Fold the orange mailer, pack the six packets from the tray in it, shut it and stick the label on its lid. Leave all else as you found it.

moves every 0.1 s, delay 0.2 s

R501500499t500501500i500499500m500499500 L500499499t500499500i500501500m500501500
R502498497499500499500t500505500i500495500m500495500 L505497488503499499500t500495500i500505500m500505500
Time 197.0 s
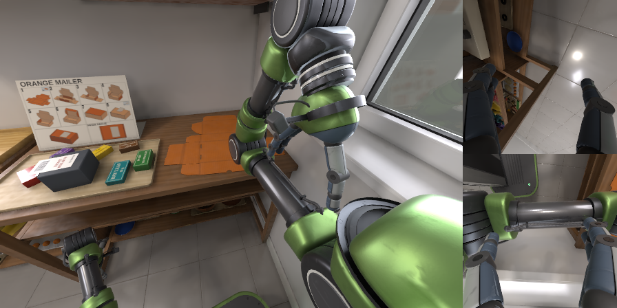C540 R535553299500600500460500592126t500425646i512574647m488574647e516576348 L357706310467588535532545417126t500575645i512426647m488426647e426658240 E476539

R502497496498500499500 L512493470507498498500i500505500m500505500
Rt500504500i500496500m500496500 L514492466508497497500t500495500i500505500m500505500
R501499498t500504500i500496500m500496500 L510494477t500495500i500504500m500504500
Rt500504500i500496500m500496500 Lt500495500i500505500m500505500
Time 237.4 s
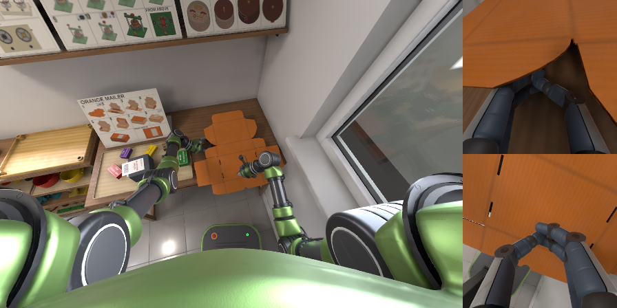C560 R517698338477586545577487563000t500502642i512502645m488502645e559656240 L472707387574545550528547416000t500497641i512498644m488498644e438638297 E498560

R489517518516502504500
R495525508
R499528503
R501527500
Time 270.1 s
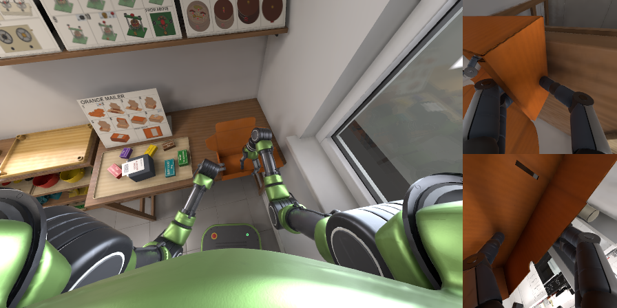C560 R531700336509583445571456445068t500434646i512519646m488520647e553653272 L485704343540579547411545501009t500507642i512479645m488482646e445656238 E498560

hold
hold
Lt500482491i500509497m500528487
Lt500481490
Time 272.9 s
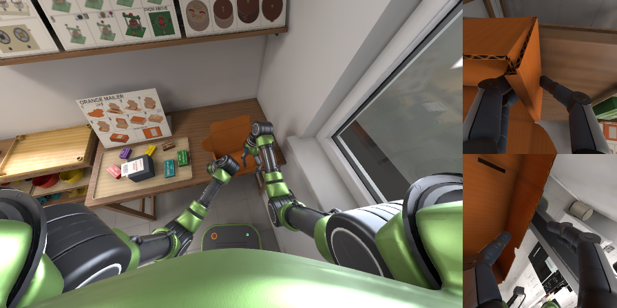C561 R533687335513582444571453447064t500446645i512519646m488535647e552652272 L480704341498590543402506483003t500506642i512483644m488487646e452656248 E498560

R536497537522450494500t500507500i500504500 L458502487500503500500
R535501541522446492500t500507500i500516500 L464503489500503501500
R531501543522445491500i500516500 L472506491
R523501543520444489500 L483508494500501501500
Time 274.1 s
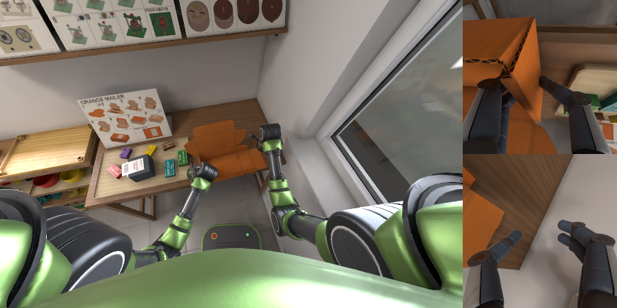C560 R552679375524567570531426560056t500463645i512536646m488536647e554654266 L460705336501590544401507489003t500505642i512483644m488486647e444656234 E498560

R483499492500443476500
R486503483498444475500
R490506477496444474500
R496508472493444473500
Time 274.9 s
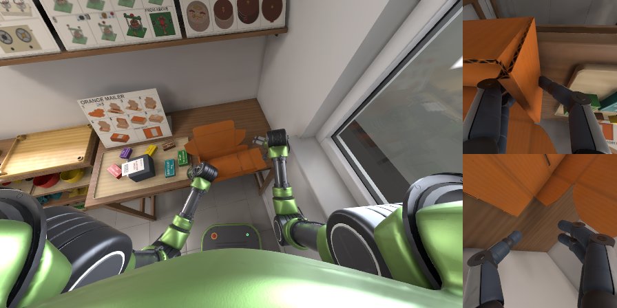C560 R544681365464578552416449518056t500463645i512536646m488536647e556656258 L460705336501590544401507489003t500504641i512482644m488486647e444656234 E498560

R505502486
R501501496499495497500
hold
hold
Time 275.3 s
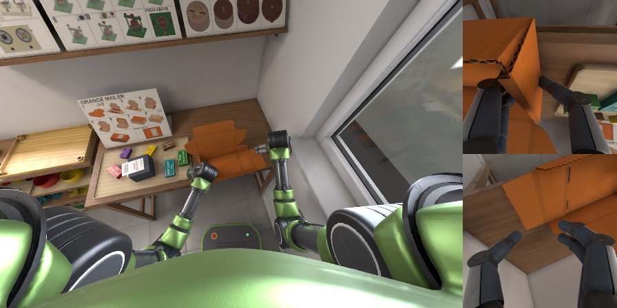C560 R548682356466589530406468487056t500463645i512536646m488536647e556656256 L460705336501590544401507489003t500504641i512482644m488486647e444656234 E498560

R495505523500497500500
R492511546500493500500
R491515562500491500500
R490518563500491500500
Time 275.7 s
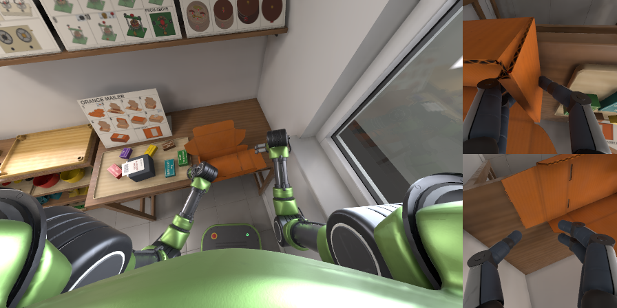C560 R547683361466589529406469484056t500463645i512536646m488536647e556656258 L460705337501590544401507489003t500504641i512482644m488486647e444656234 E498560

R487527556500493500500
R482535545
R475536527
R470529510
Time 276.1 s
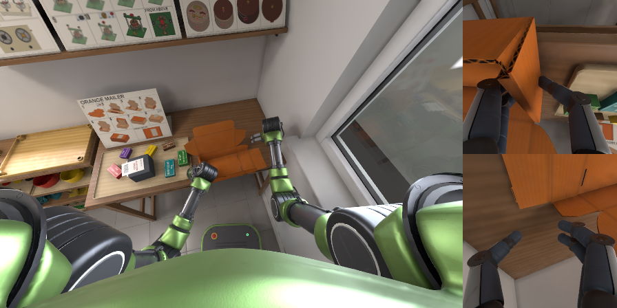C560 R543692382462589525408469475056t500463645i512536646m488536647e554651277 L460705336501590544401507489003t500504641i512482644m488486647e444656234 E498560

R474518490
R482508474
R492502463
R496500458
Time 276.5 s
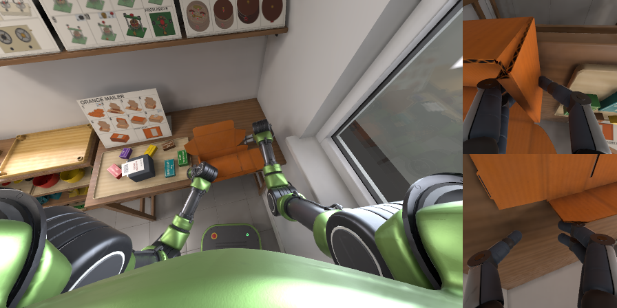C560 R534701384463589525409469474056t500463645i512535646m488536647e552649282 L460705336501590544401507489003t500504641i512482644m488486647e444656233 E498560

R490500458500499500500
R481499461
R471499466i500501501
R465499472
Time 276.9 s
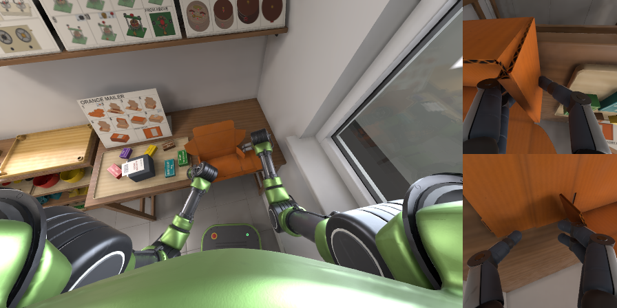C560 R531701370463589525409469474055t500463645i512535646m488536647e552653269 L459705336501590544401507489003t500504641i512482644m488486647e444656234 E498560

R465500483
R468500494
R472500504
R476501510i500499499
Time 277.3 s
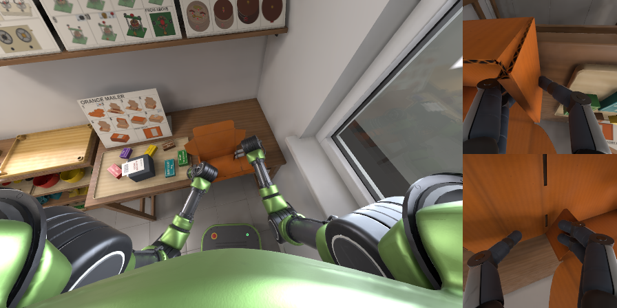C560 R520701362463589525409469474056t500463645i512536647m488535646e552655262 L460705336501590544401507489003t500504641i512482644m488486647e444656234 E498560

R484501509
R494499503
R507491491
R518483481m500502500
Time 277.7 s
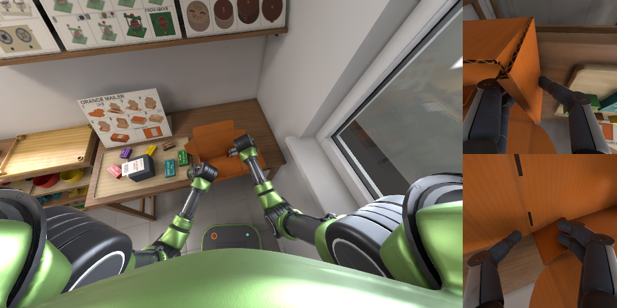C560 R512702364463589525409469474055t500463645i512535646m488535646e549654266 L460705336501590544401507489003t500504641i512482644m488486647e444656234 E498560

R527472476500500499500
R533466473500500498500
R540473467500500496500
R545485460500500494500m500500501
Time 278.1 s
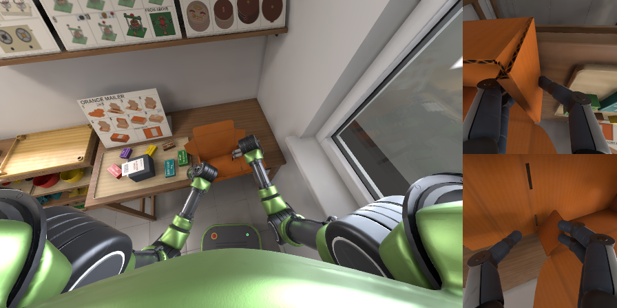C560 R519695358463589525408469474055t500463645i512535646m488536646e551655261 L460705336501590544401507489003t500504641i512482644m488486647e444656234 E498560

R549495455500500492500m500499500
R548500455500499492500m500499500
R541511461500499492500
R531522471500500494500
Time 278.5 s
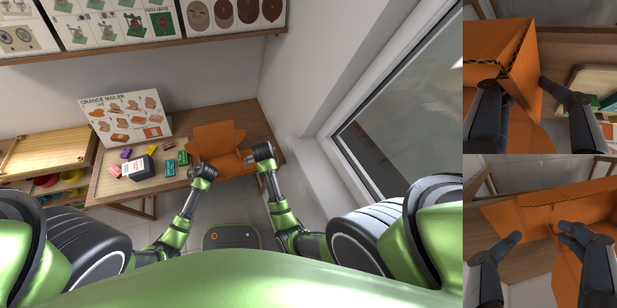C560 R536689344469592525407476474056t500463645i512535646m488536647e557657247 L460705336501590544401507489003t500504641i512482644m488486647e444656234 E498560

R515530488500500496500
R501530506
R488520522
R481508532500500501500
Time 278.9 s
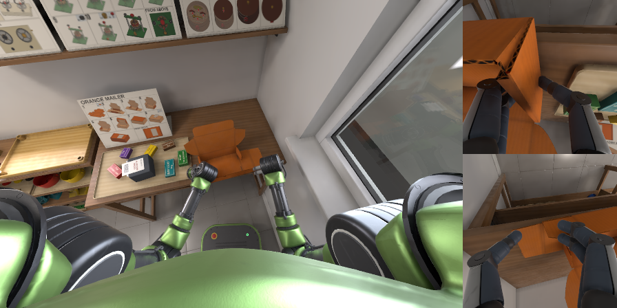C560 R546697335475594525405482473055t500463645i512535646m488536647e560656233 L459705336501590544401507488003t500504641i512482644m488486647e444656234 E498560

R473501533500501506500
R467499529500501510500 L499508498
R461498520499500509500m500502500
R459497511498500504500 Li500514495m500522490
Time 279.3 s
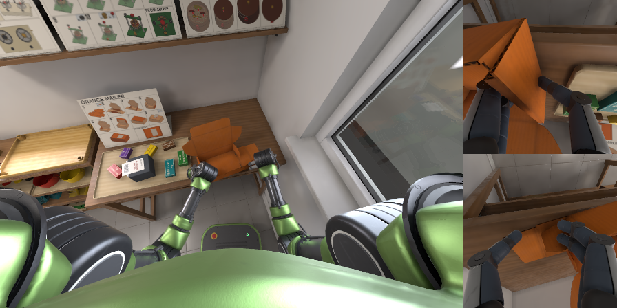C560 R539701345472593525406479473054t500463645i512535646m488534646e558656242 L459705336501590544401507488003t500504641i512481644m488487647e444656234 E498560

R461497499497499498500m500505501
R466496489496499493500m500506501
R474495482496498491500m500507501
R481495479496499492500m500508501
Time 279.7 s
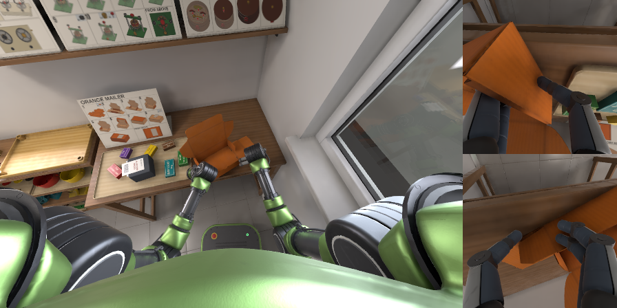C560 R525700348468592522407475473053t500463645i512535646m488532646e555656251 L459705336501590544401507487004t500503641i512477645m488488647e444656234 E498560

R490497483496499494500m500507501
R496498491m500501500
R502495503501500499500m500498499
R505492512503500500500
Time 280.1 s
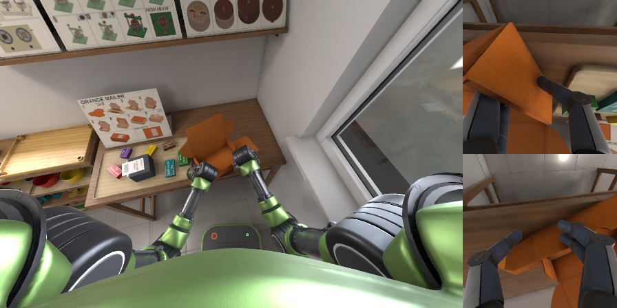C560 R519698342477596518405482473057t500463645i512535646m488539647e554656252 L459705336501590544401507487004t500503641i512477645m488488647e444656234 E498560

R505493512503500501500m500498500
hold
R501498503501501500500
R500499501m500499500
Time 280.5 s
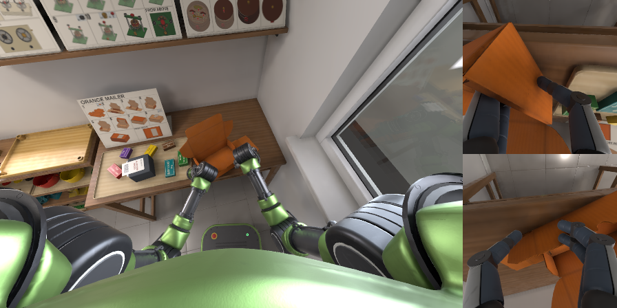C560 R521696345477595520405483472056t500463645i512535646m488536646e554656253 L459705336501590544401507487004t500503641i512477645m488488647e444656234 E498560

hold
R501496501502501500500
R511480504511501499500m500499500
R521465506519502497500m500499500
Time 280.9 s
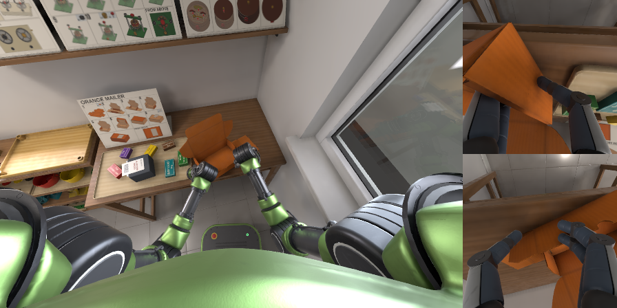C560 R521696345477595521405483473056t500463645i512535646m488536647e554656253 L459705336500590544401507487004t500503641i512477645m488488647e444656234 E498560

R519468504517502497500
R511483501
Rm500501500
hold
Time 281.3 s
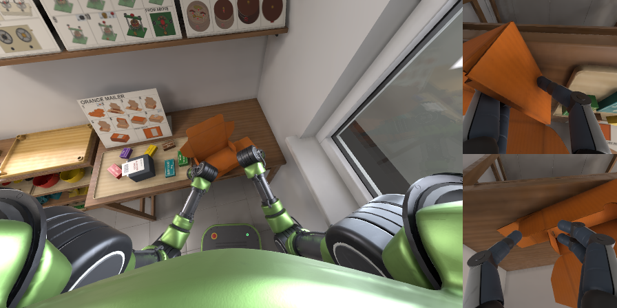C560 R527686347480591537404491472055t500463645i512535646m488535647e556656247 L459705336501590544401507487004t500503640i512477645m488487647e444656234 E498560

hold
hold
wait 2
R499501500
hold
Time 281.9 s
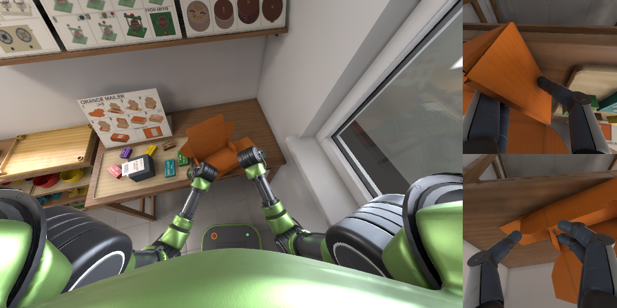C560 R527686347481590539404491472055t500463645i512535646m488536647e557657246 L459705336501590544401507488004t500503640i512477645m488487647e444656234 E498560

hold
R500500500
Lt500483491i500516494m500523489
hold
R496499505498495500500
R490499515495485499500
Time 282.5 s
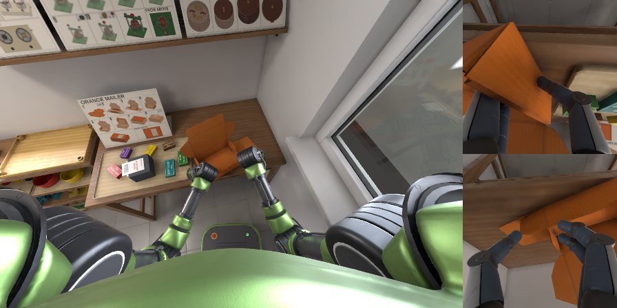C560 R527686348481590538404491472055t500463645i512535646m488536647e557657246 L459705336501590544401507488004t500503640i512477645m488487647e444656234 E498560

R484499524492476498500
R480500528491471498500
R480503526491473498500
R482508522493476498500
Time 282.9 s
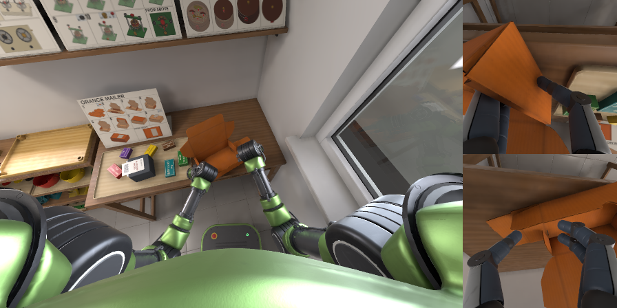C560 R523686353475593527412490454055t500463645i512535646m488536647e554656252 L459705336501590544401507488004t500503640i512477645m488487647e444656234 E498560

R487517516495483499500
R492527510
R497530503
R502526496
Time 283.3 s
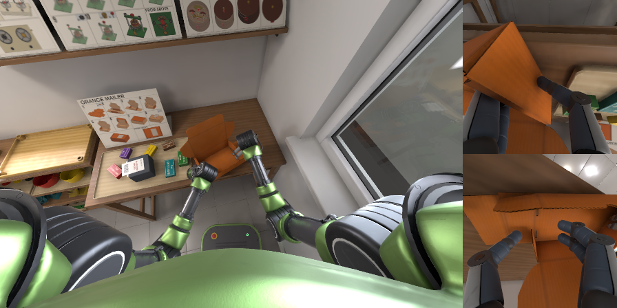C560 R517691360472595511427486433055t500463645i512535646m488536647e550654263 L459705336501590544401507488004t500503640i512477645m488487647e444656234 E498560

R505517489500502500500
R507508483500506500500
R507503478500510500500
R507501475500512500500
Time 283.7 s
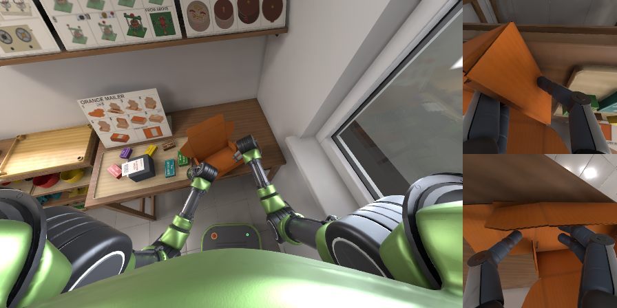C560 R518699359471595511427486433055t500463645i512535646m488536647e551655262 L459705336501590544401507488004t500503640i512477645m488487647e444656234 E498560

R507500473500512500500 Li500515495
R506500473500512500500i500501501
R505500473500512500500 Li500513497m500525489
R504500474500512500500
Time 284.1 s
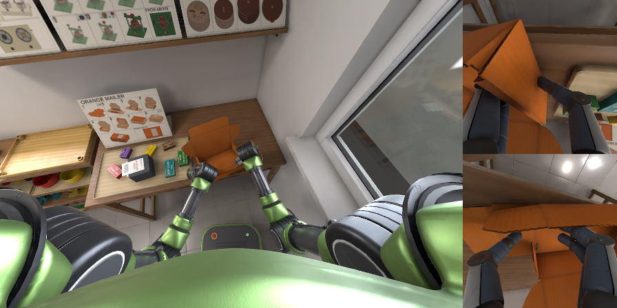C560 R520699350473595515418486445055t500463645i512535646m488536647e553656255 L459705336501590544401507488003t500503641i512479644m488486647e444656234 E498560

R503500475500511500500
R502500477500510500500 Li500510497m500526488
R501500480500509499500
R500500482500508499500
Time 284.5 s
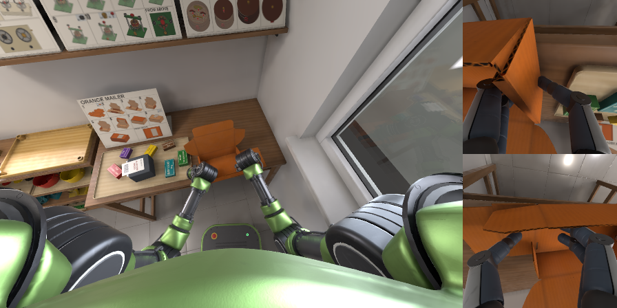C560 R522699341476595519410486458056t500463645i512536647m488536647e556656247 L459705336501590544401507489003t500504641i512481644m488485647e444656234 E498560

R500495488500506500500i500500499
R500486495 Li500507498m500528487
R500474500
R501465500i500501500
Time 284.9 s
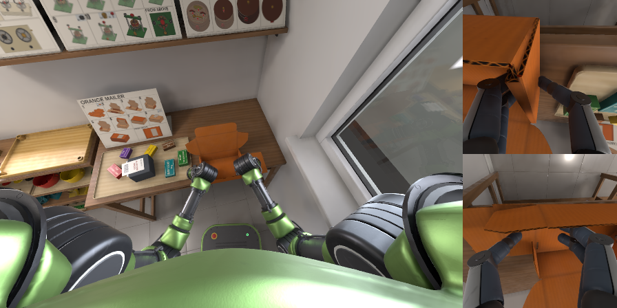C560 R522698336478595522407486467055t500463645i512535647m488536647e558657244 L459705336501590544401507489003t500504641i512482644m488485647e444656234 E498560

R501467499
R501480499
hold
hold
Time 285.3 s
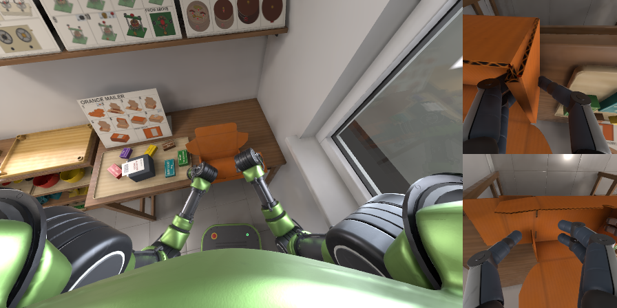C560 R522687336478595522407486467056t500463645i512536646m488536647e557657245 L460705336501590544401507489003t500504641i512482644m488485647e444656234 E498560

hold
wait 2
L500502500t500491495i500503499m500515494
R501500499 L500498501t500501500i500501500m500501500
R511500495500502500500 L500498501t500501500i500499500m500499500
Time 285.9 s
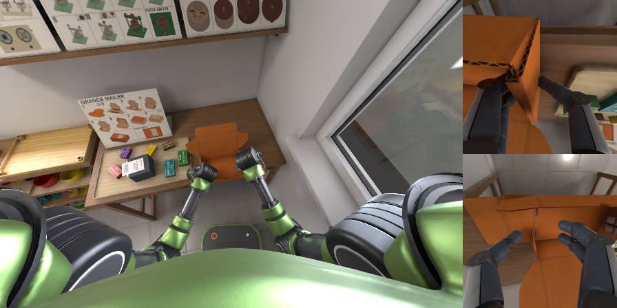C560 R522687336478595522407486467056t500463645i512536646m488536647e557657246 L460705336501590544401507489003t500504641i512482644m488485647e444656234 E498560

R523501491501504501500 L500497501t500502500i500497500m500498500
R532501487501505501500 L500491500t500503500i500496500m500497500
R536501485501506502500 L501481499500500500500t500513501i500491500m500491499
R537502484501506502500 L501468498t500521503i500487502m500488499
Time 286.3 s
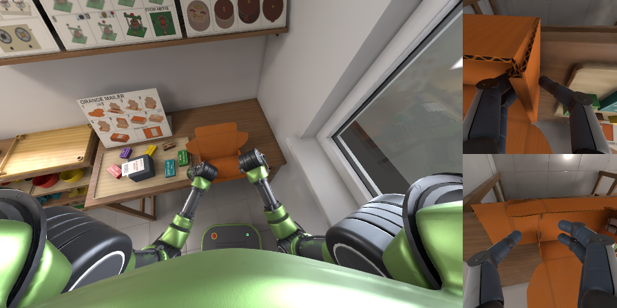C561 R528687334478595523406485470056t500463645i512536646m488536647e559656242 L460704336501590543401506488008t500506642i512480645m488482648e445656234 E498560

R537502485501507501500 L502458497i500491502m500491499
R537502485501507501500 L507456488t500511502i500496501m500496499
R535502486501506501500 L513462479t500505501i500502500
R524502490501504501500 L511476480i500504500
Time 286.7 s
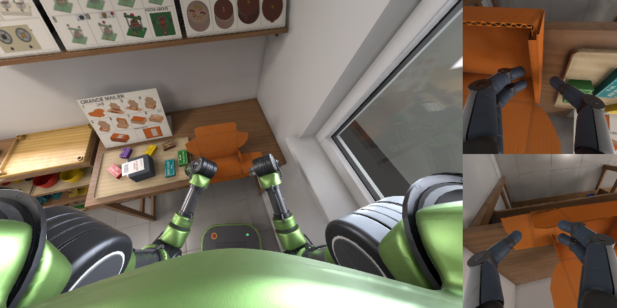C560 R541688329478594525404483477056t500463645i512536646m488536647e562656233 L460693335501590543401506488038t500526644i512469646m488472647e445656235 E498560

R511500494 L506489489i500503500
hold
hold
hold
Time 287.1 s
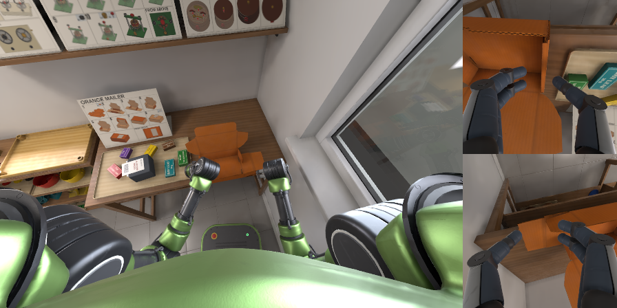C560 R548688326477594527403482481056t500463645i512536646m488536647e562654226 L463685330501590543401506488040t500529645i512472646m488472646e443656234 E498560

L500500499
hold
L500499497
R500500499 L500499496
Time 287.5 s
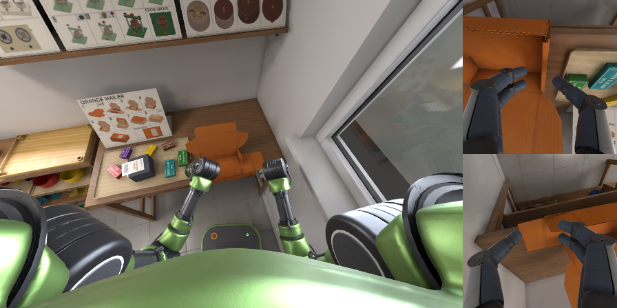C560 R548688326478594527403482481056t500463645i512536646m488536647e562654225 L463685330501590543401506488040t500529645i512472646m488472646e444656234 E498560

hold
hold
hold
L508499497506484488500t500496500i500504500m500504500
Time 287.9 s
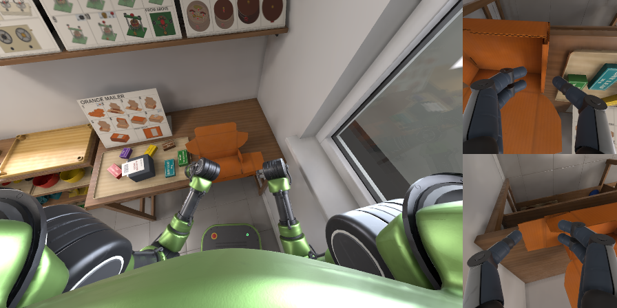C560 R548688326478594527403482481056t500463645i512536646m488536647e562654226 L463685329501590543401506488040t500529645i512472646m488472646e443656233 E498560

L515498494513468476500
L519498494516458468500t500496500i500504500
L518498495515455466500t500496500i500504500m500504500
L516498499511454465500t500496500i500504500m500504500
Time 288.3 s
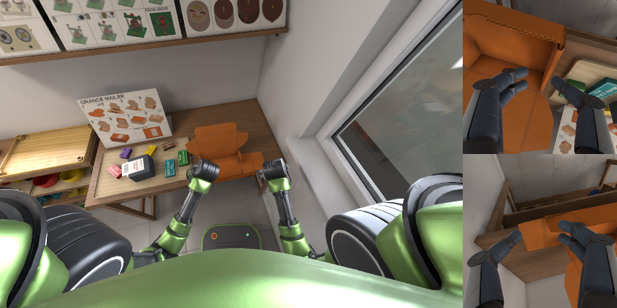C560 R548688326478594527403482481056t500463645i512536646m488536647e562654226 L467684329505585552409526467033t500525645i512475646m488475646e442656232 E498560

L515499502507452465500t500496500i500504500
L514499505504452465500t500496500i500504500m500504500
L514500508503452465500t500496500i500504500m500504500
L513500510501452465500t500496500i500504500
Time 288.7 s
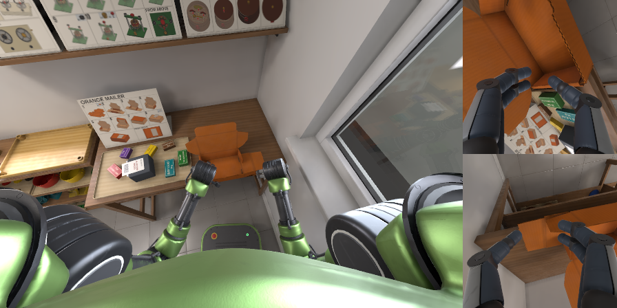C560 R548688326478594527403482481056t500463645i512536646m488536647e562654226 L473684329504575567460562433025t500521645i512479646m488479646e441656230 E498560

L512500512498452465500t500496500i500504500m500504500
L511500514496452464500t500496500i500504500m500504500
L510501516494452465500t500496500i500504500
L508502517492452465500t500496500i500504500m500504500
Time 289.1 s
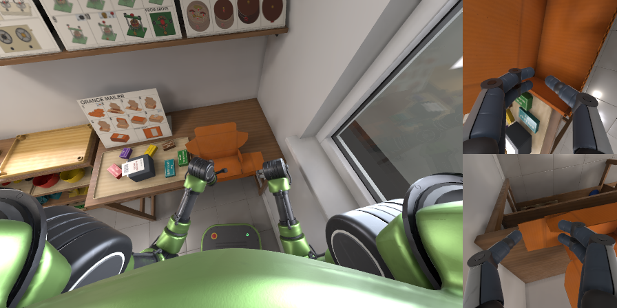C560 R548688326478594527403482481056t500463645i512536646m488536647e562654226 L478684333495574567532564430016t500516645i512484646m488483646e443656231 E498560

L507503517490453465500t500496500i500504500m500504500
L506505515487454465500t500496500i500504500
L506507514486456467500t500496500i500504500m500504500
L506513514487465473500t500496500i500504500m500504500
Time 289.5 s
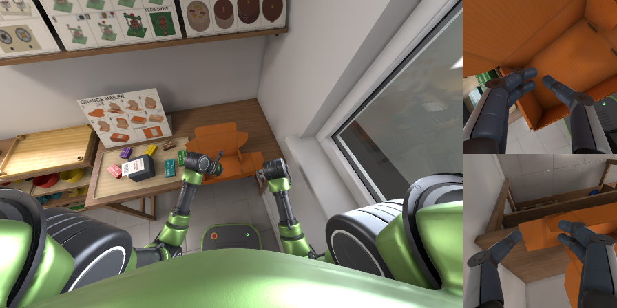C560 R548688326478594527403482481056t500463645i512536646m488536647e562654226 L481685339493584554588531463007t500511645i512488646m488487646e445656236 E498560

L506520514491476481500t500496500i500504500
L504531510495487489500t500497500i500504500m500504500
L503540506i500504500m500504500
L501543502m500504500
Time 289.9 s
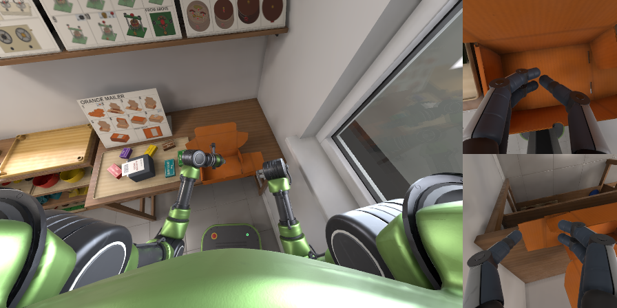C560 R548688326478594527403482481056t500463645i512536646m488536647e562654226 L483691344501592539600498500000t500507645i512493646m488491646e447656240 E498560

L500540500t500497499i500502499m500501499
L500533499t500489495i500508496m500507497
L500525498t500480489i500515492m500514493
L500517497t500476484i500519489m500516492
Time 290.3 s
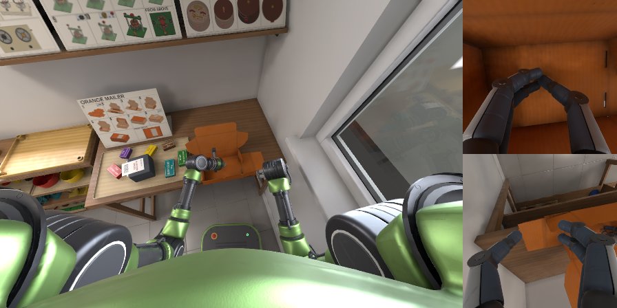C560 R548688326478594527403482481056t500463645i512536646m488536647e562654226 L484706346503592538600496503000t500505645i512495646m488494646e447656240 E498560

Li500518490
Lt500479487m500512496
hold
hold
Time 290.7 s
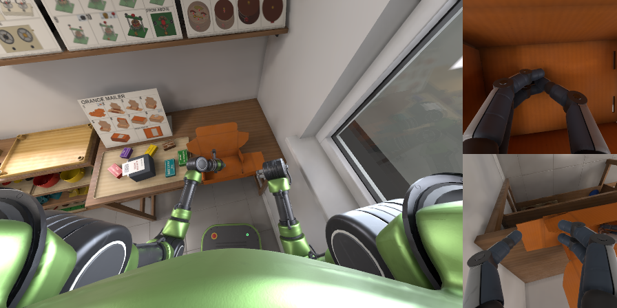C560 R549688326478594527403483481056t500463645i512536646m488536647e562654226 L484708347503592540600496503000t500500642i512498645m488500640e447657241 E498560

R497523501
R493543505
R489541516
R486522529
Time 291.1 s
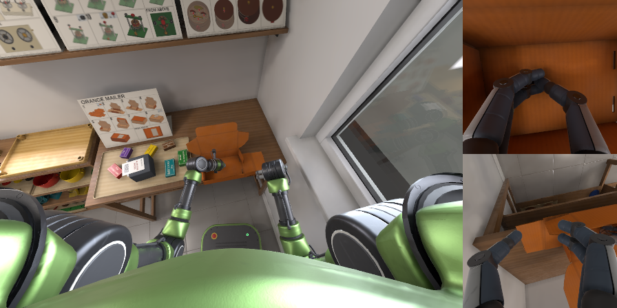C560 R548693326478594527403483481056t500463645i512536646m488536647e562654226 L484708347503592539600496503000t500500642i512498644m488500640e447657240 E498560

R482506536500501502500
R478501537500501505500
R473499533501501510500
R468499527501501512500
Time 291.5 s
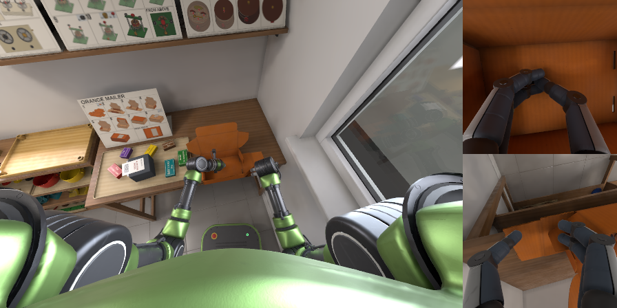C560 R542701336477593527403481482056t500463645i512536646m488536647e561656233 L484708347503592539600496503000t500500642i512498644m488500640e447657241 E498560

R463497516499500506500
R460496505497499498500
R465495494495498493500
R473495486495498492500
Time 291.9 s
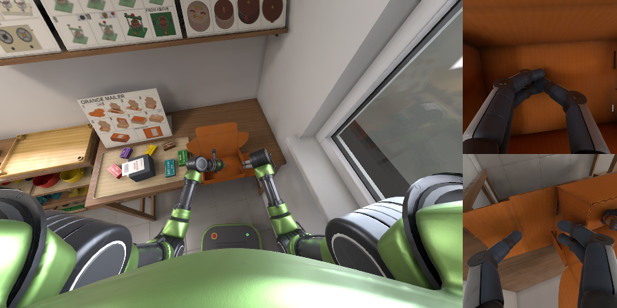C560 R530700344468591527406472482055t500463645i512534646m488536647e558657244 L484708347503592539600496503000t500500642i512498644m488500640e447657240 E498560

R482496482495499492500
R488497483495499493500 L502513496
R495498491497499496500i500502500
R501496500500500499500
